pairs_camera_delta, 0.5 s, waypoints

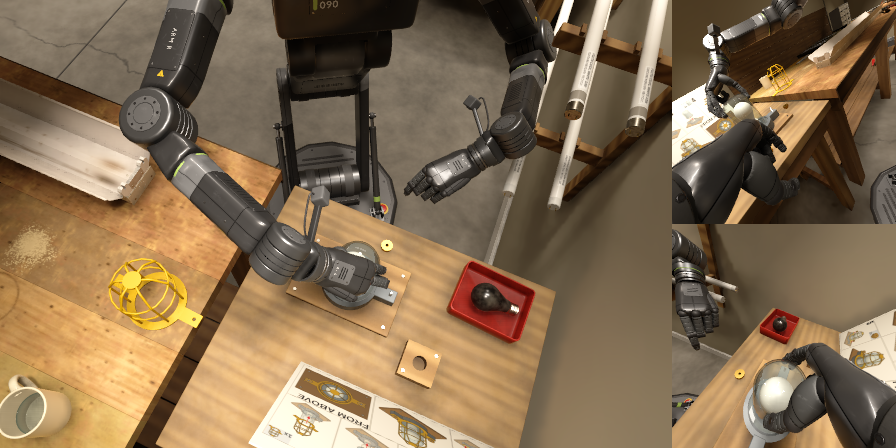R 36 74 857, 8 2 100, 92 38 -9, 80, tips 15 2 125, 23 98 126, 6 95 125, -10 43 56, -22 42 51. L 181 -80 1016, -39 38 84, 80 -32 51, 27, tips 15 -18 124, 16 -76 125, 6 -44 74, -10 -40 66, -22 -39 60. Base. Camera 947, 4 -40 -91

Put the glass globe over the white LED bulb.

R: position x=-4 y=+0 z=+4 rotation rx=-1.0 ry=+1.8 rz=-0.9 grip=-15 thumb thumb_x=+1 thumb_y=+24 thumb_z=-1 index index_x=+0 index_y=-5 index_z=+1 middle middle_x=+0 middle_y=-14 middle_z=-1 ring ring_x=+0 ring_y=+0 ring_z=+0 little little_x=+0 little_y=+0 little_z=+0 | L: position x=+0 y=+0 z=+0 rotation rx=+0.2 ry=-0.1 rz=+0.3 grip=-1 index index_x=+0 index_y=+0 index_z=+0 middle middle_x=+0 middle_y=+0 middle_z=+0 ring ring_x=+0 ring_y=+0 ring_z=+0 little little_x=+1 little_y=+0 little_z=-1 | base forward=+0 left=+0 turn_left=+0.0
